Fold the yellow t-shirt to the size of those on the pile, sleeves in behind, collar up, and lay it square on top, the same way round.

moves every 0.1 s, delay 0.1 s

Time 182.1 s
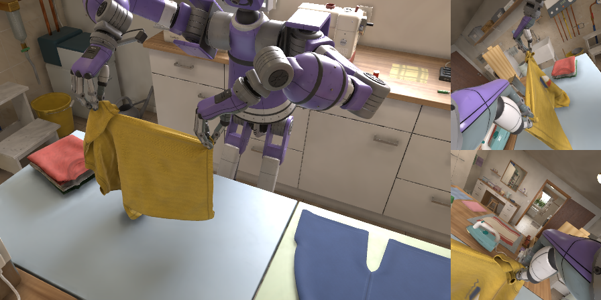C538 R419619450490597476463474411001t518534626i521551626m504550625r488547622e408580556 L490630429486599499599514506000t514460624i522449626m502452625r488453622e583615454

hold
hold
hold
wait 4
R506498494499501501500t497512496i499494498m501498499 L499495493499500500500
R513496487498501501500t499524491i498488495m501495497 L497489486498500501500
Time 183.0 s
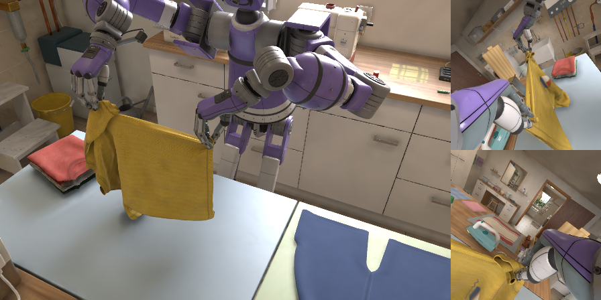C538 R419619450490597476463474411001t518534626i521551626m504550625r488547622e408580556 L490630429486599499599514506000t514460624i522449626m502452625r488453622e583615454

R518493481497500502500t501536483i498481491m501491495 L496485481496500501500
R520491478496500502500t502543477i497475487m501489494e513490481 L495482478495499502500
R518488478495500502500 L493479476495499503500e486487497
R513486478495500502500 L492478475494500503500
R509483477494500502500 L491476473494500503500
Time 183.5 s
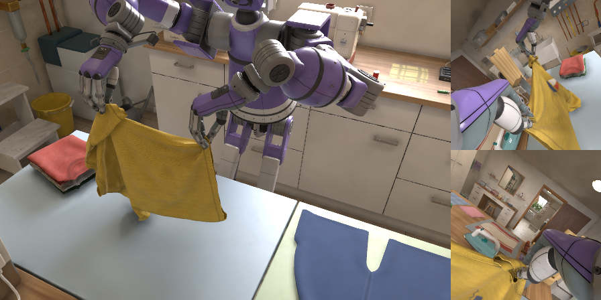C538 R427615441487595471463468413000t518537625i522552626m503547624r488547622e413576547 L487622419483598493598518506000t514460624i522449626m502452625r488453622e577612453

R504482476494500502500 L491479473494500502500
R499478474494500503500 L491478473494500503500
R496477474494499503500 L492477474494500503500
R493476474493499502500 L493479476494500502500
R490476475493500502500 L493481478494500502500
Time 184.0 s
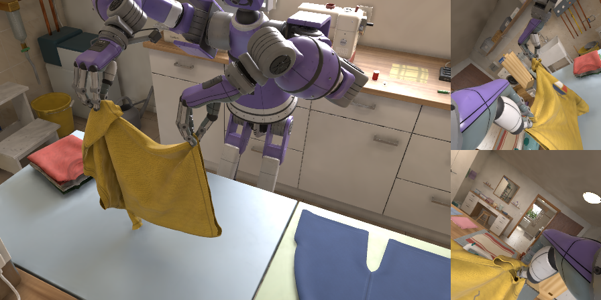C538 R429605428483591462465458416000t519538625i522552626m502547624r488547622e419574538 L483610405478596483597523504000t514460624i522449626m502452625r488453622e566605452

R489479479495500502500 L493484481495499502500
R490482483496500502500 L495487484496499502500
R494489490 L497492491
L499497497
hold
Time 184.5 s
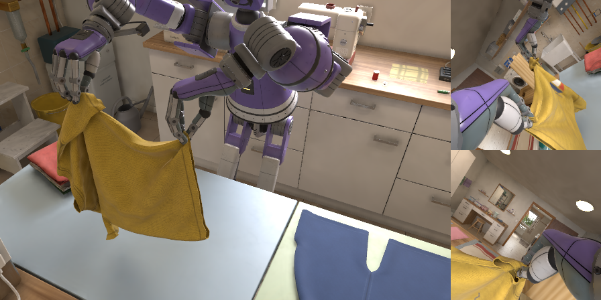C538 R424595417481587455466451420000t519538625i522553626m502547624r488547622e423574532 L479602396475594477596526502000t514460624i522449626m502452625r488453622e556599453

hold
R500500500499500500500
hold
hold
hold
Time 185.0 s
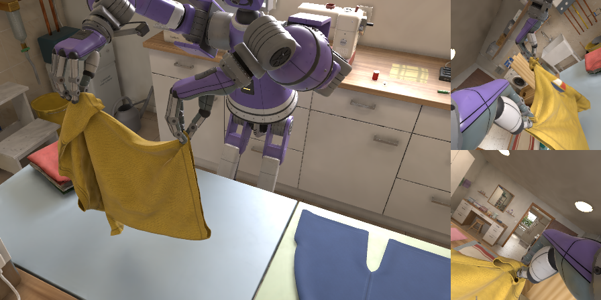C538 R424595417481586454466450420000t519538625i522553626m502547624r488547622e423574532 L479602396475594476596526502000t514460624i522449626m502452625r488453622e556599453

hold
hold
hold
hold
hold
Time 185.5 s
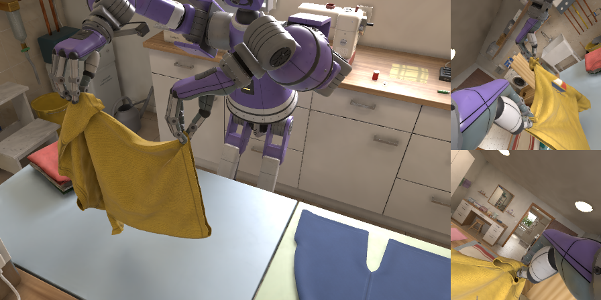C538 R424595417481587454466450420000t519538625i522553626m502547624r488547622e423574532 L479602396475594476596526502000t514460624i522449626m502452625r488453622e556599453

hold
hold
hold
hold
hold
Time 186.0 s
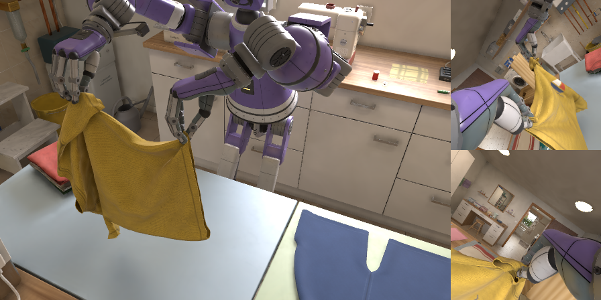C538 R424595417481587454466450420000t519538625i522553626m502547624r488547622e423574532 L479602396475594476596526502000t514460624i522449626m502452625r488453622e556599453

hold
hold
hold
hold
hold
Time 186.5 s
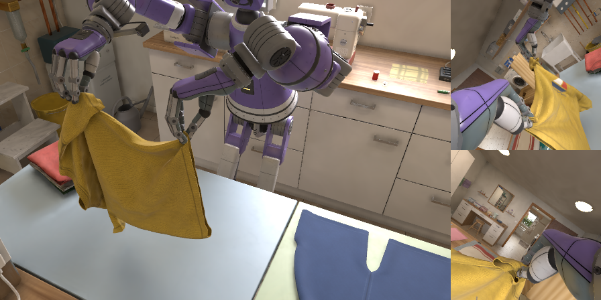C538 R424595417481587454466450420000t519538625i522553626m502547624r488547622e423574532 L479602396475594476596526502000t514460624i522449626m502452625r488453622e556599453

hold
hold
hold
hold
hold
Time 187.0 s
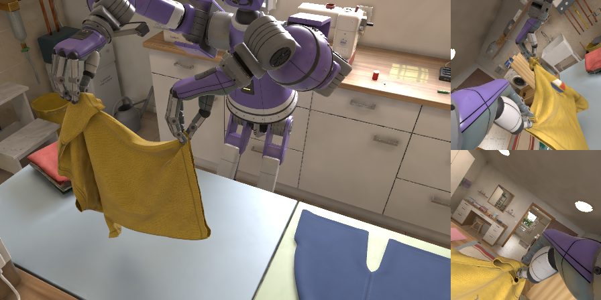C538 R424595417481587454466450420000t519538625i522553626m502547624r488547622e423574532 L479602396475594476596526502000t514460624i522449626m502452625r488453622e556599453

hold
hold
hold
hold
hold
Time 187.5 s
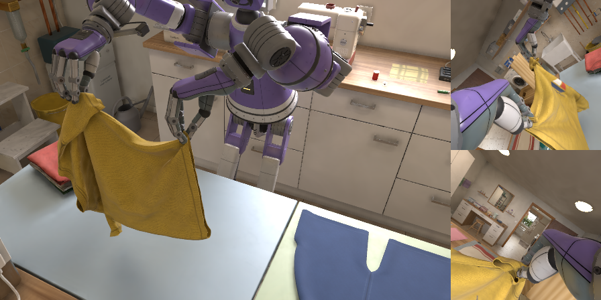C538 R424595417481587454466450420000t519538625i522553626m502547624r488547622e423574532 L479602396475594476596526502000t514460624i522449626m502452625r488453622e556599453

hold
hold
hold
hold
hold
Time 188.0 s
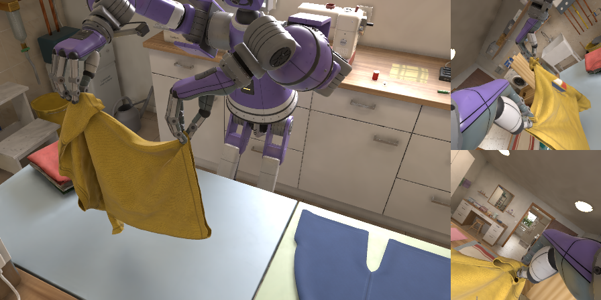C538 R424595417481587454466450420000t519538625i522553626m502547624r488547622e423574532 L479602396475594476596526502000t514460624i522449626m502452625r488453622e556599453

hold
hold
hold
hold
hold
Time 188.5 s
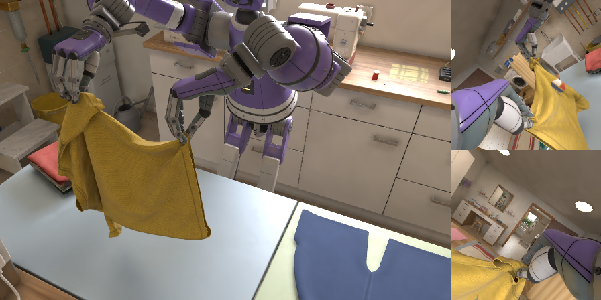C538 R424595417481587454466450420000t519538625i522553626m502547624r488547622e423574532 L479602396475594476596526502000t514460624i522449626m502452625r488453622e556599453

R498500500 L498500499499500500500
R490500497498500501500 L490500496497498502500
R480501493497501502500 L482501494494496504500
R474501492496501503500 L476502493493495505500
R474501492496500503500 L475502492492495505500
R474501493496500503500 L475503493492495505500
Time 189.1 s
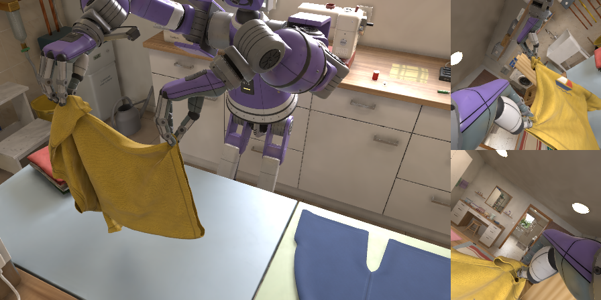C538 R417595415478584451467446422000t519538625i522553626m502547624r488547622e421577532 L473602393472591469595531505000t514460624i522449626m502452625r488453622e554600453

R475501494496500503500 L476504494492495505500e496504500
R476502495496500503500 L478505495493495504500e495504500
R478503496497501502500 L480505496493495504500e495505499
R482504497498501501500 L483508497495496503500
R486503498498500501500 L488507498496497503500
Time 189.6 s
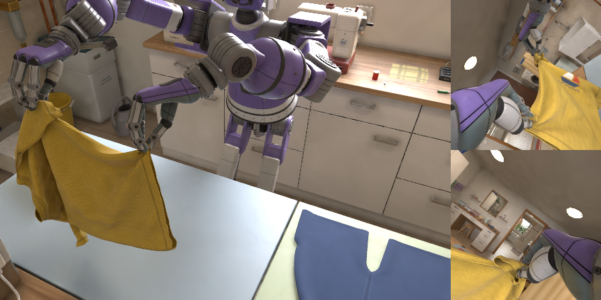C538 R404596412474580446470440426000t519538625i522553626m502547624r488547622e419581531 L461604389469583454592539509000t514460624i522449626m502452625r488453622e551603453

R491505500499500501500 L493508499498498502500
R497508501 L498511501
R504516505502500499500 L504517505501500499500
R509524510504500498500e494500508 L510522509504501498500
R515533517506500497500 L516528513506502496500
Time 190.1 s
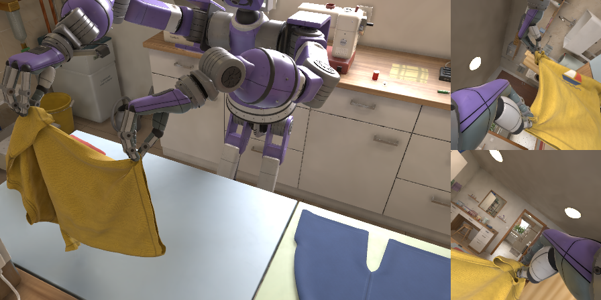C538 R400600412474580445470439426000t519538625i522553626m502547624r488547622e417583531 L457610390469581451590541511000t514460624i522449626m502452625r488453622e552607452

R519538521507500497500 L519532517508502495500
R520543523508500496500 L521536519508502495500
R521543522508500496500 L522535520508503495500
R521540522507500497500 L522534520507503495500
R521536522507500497500 L522533520506502496500e526511502
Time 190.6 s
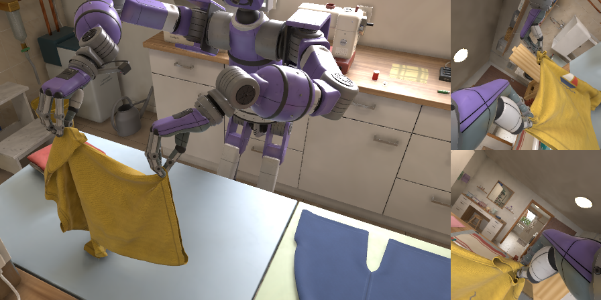C538 R410620423478587455467450420000t519538625i522553626m502547624r488547622e412586538 L468627399474589463594532512000t514460624i522449626m502452625r488453622e565615451

R522534522506500497500 L523532521506502496500e528510504
R523534523506500497500 L524532522506503497500e528511505
R524534523506500497500 L525532522505503497500
R524533523506500497500e497504502 L525533523505503497500
R525533524505500498500 L526532523505503497500
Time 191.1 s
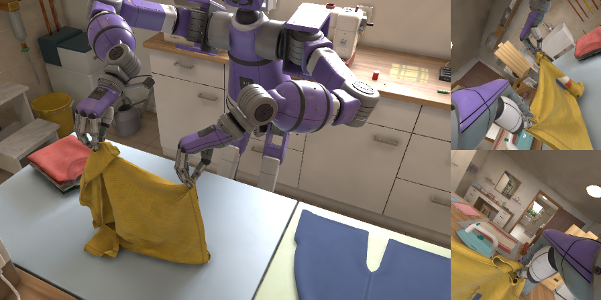C538 R422639435483592465464461415000t519538625i522553626m503547624r488547622e408590541 L480644410478594472596525511000t514460624i522449626m502452625r488453622e580621453

R525532524505500498500 L526532523504503497500
R525533524506500497500 L527532524504503497500
R525531524505500497500 L526532525505503497500
R525530524505500498500 L525530524504502497500
R524530524505500498500 L525530524504502497500
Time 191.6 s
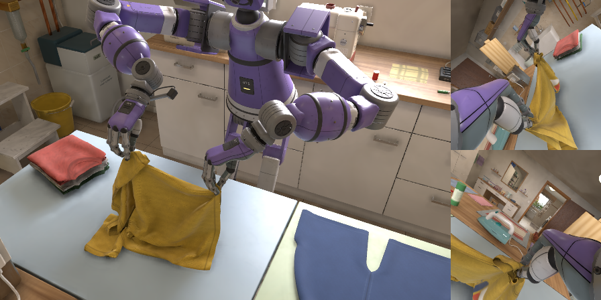C538 R435656448487595473463470412000t519538625i522553626m503547624r488547622e407594541 L494661423482596480598520507000t514460624i522449626m502452625r488453622e595627460

R524530523505500498500e501509492 L524529523504502498500
R523529523504500498500e502509491 L523529523504502498500
R521527521504500498500 L521527522504501498500
R519527521504500498500 L520526521504501498500
R518526520504499499500 L518525520504501498500
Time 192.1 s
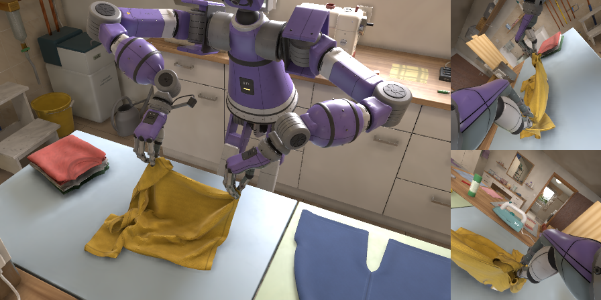C538 R448672460491598480462478410000t519538625i522553626m503546624r488547622e408600536 L507677436486598487599515506000t514460624i522449626m502451625r488453622e607629467

R518526520504499499500 L518524520504500498500e513497511
R518524519503500498500 L517523519503500498500
R516522518503500498500 L516521517503500499500
R515523517503500498500 L515521517503501499500
R514521516503500499500 L515520517503500499500
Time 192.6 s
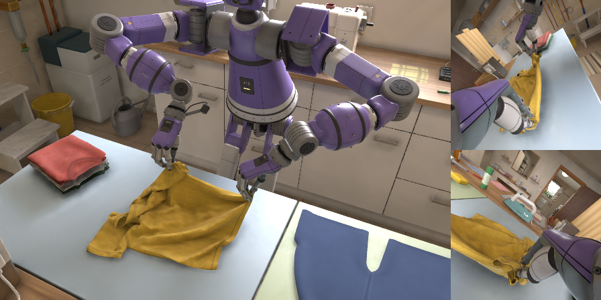C538 R457685471493599486462484409000t519538625i522553626m503546624r488547622e409608532 L516689446488599493599512506000t514460624i522449626m502451625r488453622e614629473

R514519516503500499500 L514519516503500498500
R513518515 L513517515
R511516513502500499500 L511515513502500499500
R510515513502500499500 L510515512
R510514512502500499500 L509513511502500499500
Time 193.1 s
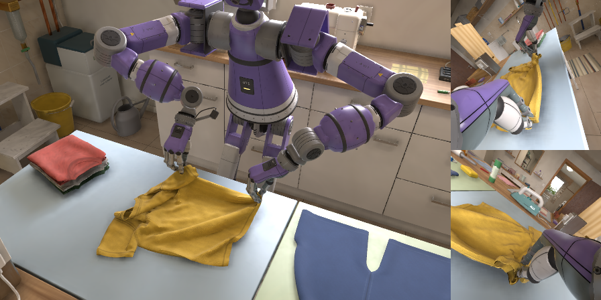C538 R464695479495599490461489408000t519538625i522553626m503546624r488547622e412616527 L523699454491600497599510506000t514460624i522449626m502451625r488453622e618629478

R509513510 L508511511
R505507506 L505507507
hold
R500500500
hold
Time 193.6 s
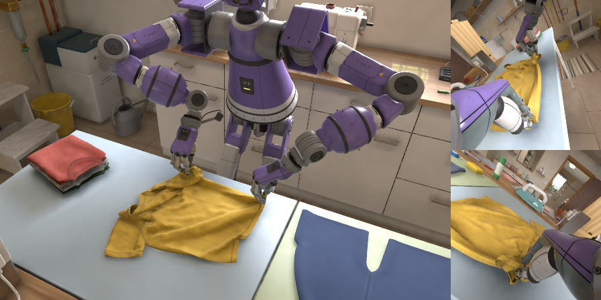C538 R468699483496600492461491408000t519538625i522553626m503546624r488547622e413620526 L527703458491600499599509507000t514460624i522449626m502451625r488453622e620629479

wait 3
Rt501534483i497479490m502495497r499504501 L501500500t505470485i497520491m503507496r499496500
Rt498511495i498497498m501510501r498513502 Lt502492496i499501498m502491501r498488501
Rt497486500i499517500m500521502r499524502 Lt501517501i499480500m500478501r499476501
R500500501t497477500i500521499m500527502r500521500 Lt501523500i499475499m500476500r500475500
Rt497474500i500522498m501521500e501496498 L500499501500499500500t501527501i499476499m500482500
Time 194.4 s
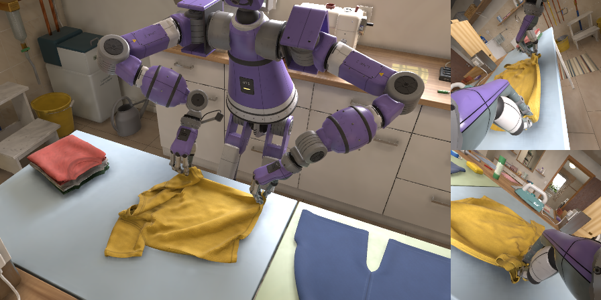C538 R468700483496600492461491408003t517539624i521557627m503556625r486559623e413620526 L527703458491600499599509507002t514461623i521445626m504442626r486441623e620629479

R500500501501500500500t499487499i500512498r501508498 Lt500513500i500488500m501491500r501492499
Rt500497499i500503499r501506499 Lt500503500i500497500
R500499500t500501500i500499501 L500499500500500499500m500499500
Ri500499501 L500499500500499499500
Rm500499500 L500498500i500501500
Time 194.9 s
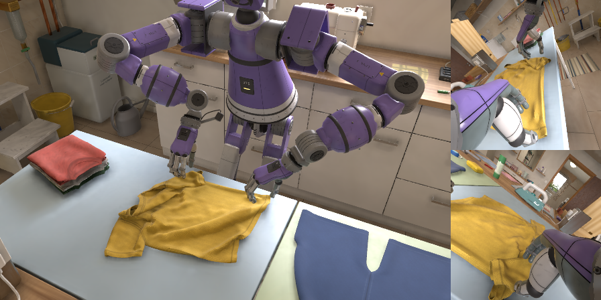C538 R468699483496600493461492408046t515517624i521577625m504577625r487576622e414619525 L527703459492600499599508508045t515484624i521423625m504424626r487424622e620628480

R499499501501500499500 L501499500500499500500
R499498501 L500498500500498499500
R499495500 L500496500500498499500
R498490498 L500492499500497500500
R495479495501500500500 L500484495501494499500
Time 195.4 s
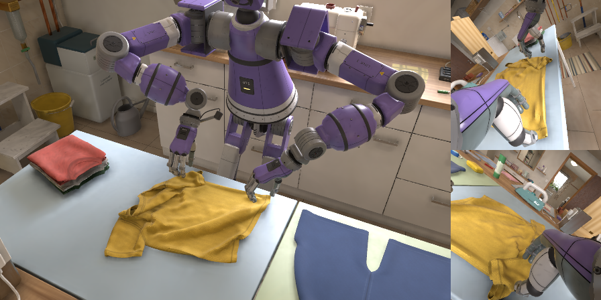C538 R467698484497600493461493408045t515517624i521576625m504576625r487577622e413618526 L527702459493600499599507510044t515483624i521424625m504424626r487424622e620628480

R492470492 L499475493501490499500
R489470488501500499500 L498472490500488499500
R488478486501500499500 L497475488500487499500
R487487482 L496483487500487499500
R486495479 L495490485500487500500
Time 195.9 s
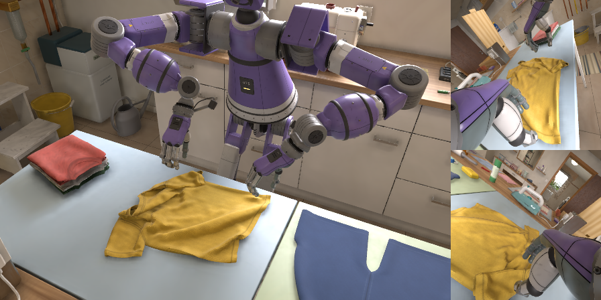C538 R463686479498600495461495408045t515517624i521576625m504576625r487577622e410608531 L527691455495600498596505528044t515483624i521424625m504424626r487424622e622625481

R484500476 L494496483500487500500
R482500473500501500500 L492498482500486499500
R480500469 L491499480500486499500
R479500466e504497495 L489499478500486500500
R479501465499501500500e505497493 L488499476500487500500e484507485
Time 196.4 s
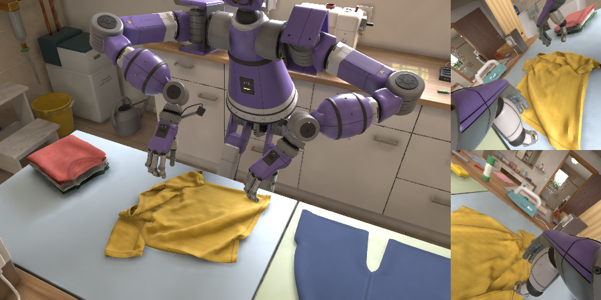C538 R454685466498600496460495408045t515517624i521576625m504576625r487577622e409606532 L523688446496600498586504550044t515483624i521424625m504424626r487424622e617628477

R478500463 L488499476500487499500
R477501462500502500500 L487499475500487499500
R477500461 L486499474500486500500
R478501462 L487500475500487500500
R478501462499501500500 L487500475500488500500
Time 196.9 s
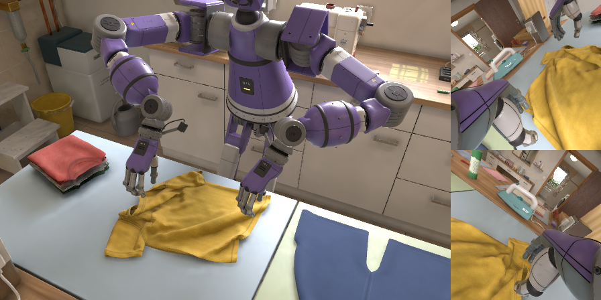C538 R442685446498600496458496409045t515517624i521576625m504576625r487577622e413606526 L516687432498600498571503570044t515483624i521424625m504424626r487424622e608632469

R478501463 L487500476500489499500
R480501465499501500500 L488500478500489499500
R481501467 L488499479500490500500
R485501473499501501500 L490499482500492500500
R491501483 L494500489500495500500
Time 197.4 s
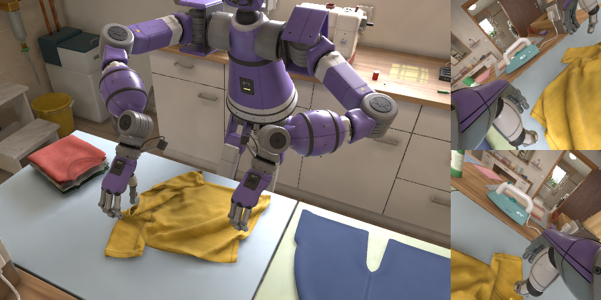C538 R431686427498600496457495410045t515517624i521576625m504576625r487577622e420610518 L510687420499600499555502583044t515483624i521424625m504424626r487424622e597637463

R497500494
L500500500
L500500500499500500500
L500500500
hold
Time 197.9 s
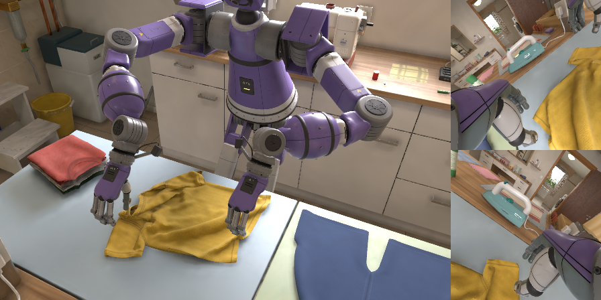C538 R429686423497600495457494410045t515517624i521576625m504576625r487577622e422612516 L508687417499600498551502586044t515483624i521424625m504424626r487424622e594637462

hold
B500497504
B500491512
B499485522
B499479530
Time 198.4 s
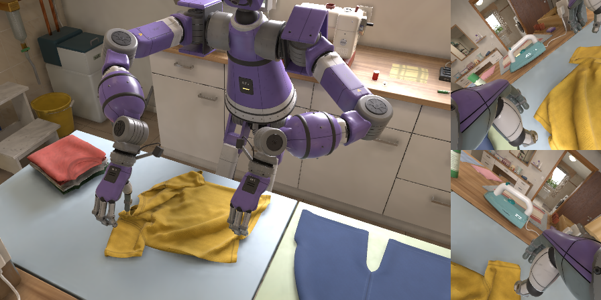C538 R430686421497600495459494409045t515517624i521576625m504576625r487577622e421612515 L510687418499600498550502587044t515483624i521424625m504424626r487424622e594637463

B499474537
B500469542
B500466548
B500465550
B500464551
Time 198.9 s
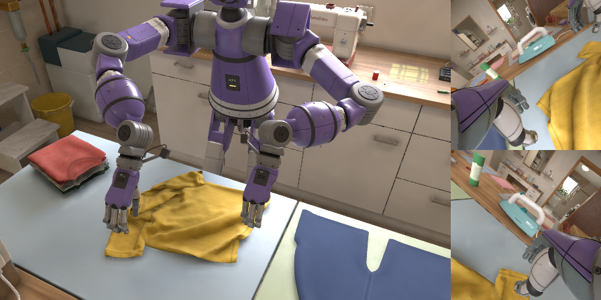C538 R438686416498600495473494404045t515517624i521576625m504576625r487577622e416612507 L517687424499600498536502593044t515483624i521424625m504424626r487424622e594637481

B500464550
B500466548
B500468546
B500472540
B499477534
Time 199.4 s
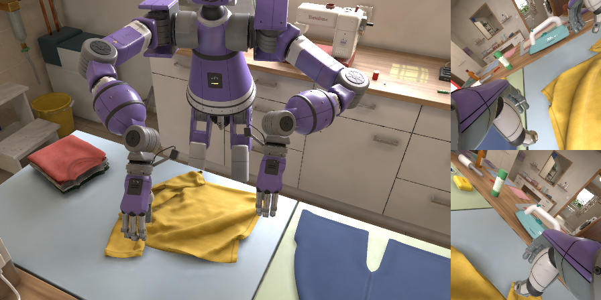C538 R449686411499600494490494401045t515517624i521576625m504576625r487577622e411612497 L525687433500600498519502598044t515483624i521424625m504424626r487424622e591637502

B499482526
B500487518
B500494509
hold
hold
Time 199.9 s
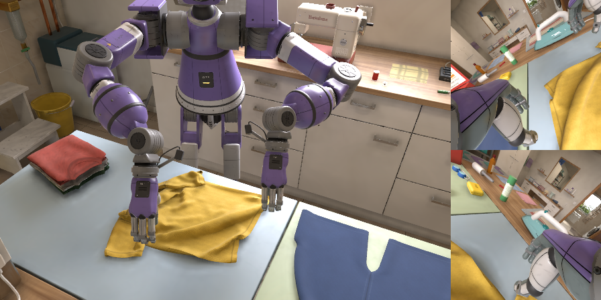C538 R453686409500600494497494400045t515517624i521576625m504576625r487577622e409612491 L528687437500600498512502599044t515483624i521424625m504424626r487424622e588637512

hold
hold
hold
hold
hold
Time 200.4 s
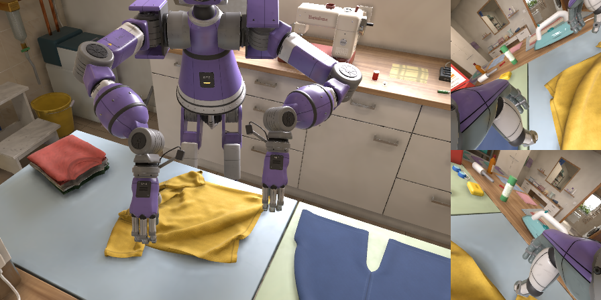C538 R454686409500600494497494400045t515517624i521576625m504576625r487577622e410612491 L528687437500600498512502599044t515483624i521424625m504424626r487424622e589637512

R492500503500501500500 L493500493t500496500i500504500m500505500r500504500
R484501505501502500500 L486500486500499500500t500495500i500505500m500506500r500505500
R477502506501503500500 L481501481t500495500i500505500m500506500r500505500
R476503507501503500500 L480502479500498500500t500496500i500504500r500503500
R475504509501503500500 L479503478500498500500t500497499m500502499r500502500
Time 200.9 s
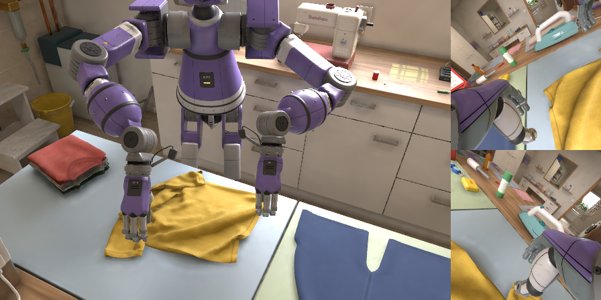C538 R447686411499600495494495400045t515517624i521576625m504576625r487577622e405611493 L522687431500600498511502599034t515478624i521429625m504430626r487429622e583639507

R474505509502504500500 L478504477t501489498i500506499m500503499
R474507509 L479507478499499500500t500499500i500501500m500501500
R475509508501503500500 L479508478499498500500t500495499i500503499m500501499
R477511508501503500500 L481509480t499504501i500497500m500498500
R480512508 L483509481
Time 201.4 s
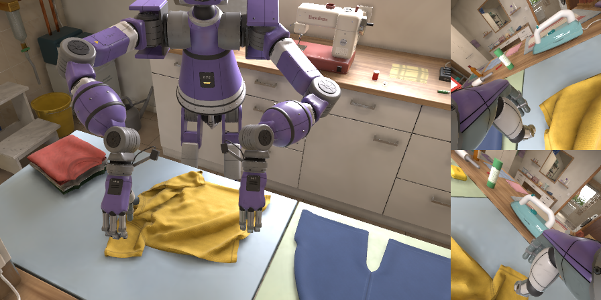C538 R434690416499600497488497401045t515517624i521576625m504576625r487577622e396612497 L511691419500600498508502600024t515472623i521434625m504433625r487430622e570642498

R482513507501501500500 L486511483500499500500i500497501
R485513506500501500500 L488511486
R488514505 L491513489
R490515505 L493515491e487502496
R492517504 L494517493
